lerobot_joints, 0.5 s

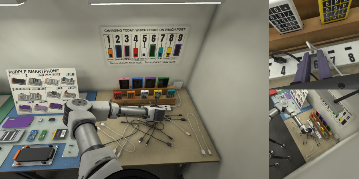R joints -37 81 118 114 -18 -70 -101, 783 -135 48, 74 0 -67, 0 -100 0, 15. Torso joints 688. Base. Head -3 44. Camera 251 -4 724, 72 -3 -69, -5 -100 0
{"j1.pos": -37.3, "j2.pos": 81.1, "j3.pos": 117.6, "j4.pos": 113.6, "j5.pos": -18.3, "j6.pos": -70.5, "j7.pos": -101.2, "grip.pos": 13, "t1.pos": 687.9, "forward.pos": 0.0, "left.pos": 0.0, "turn_left.pos": 0.0, "pan.pos": -2.7, "tilt.pos": 43.9}

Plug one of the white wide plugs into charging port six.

{"j1.pos": -37.5, "j2.pos": 81.1, "j3.pos": 117.5, "j4.pos": 113.8, "j5.pos": -18.2, "j6.pos": -70.7, "j7.pos": -101.2, "grip.pos": 0, "t1.pos": 687.7, "forward.pos": 0.0, "left.pos": 0.0, "turn_left.pos": 0.0, "pan.pos": -2.7, "tilt.pos": 43.9}
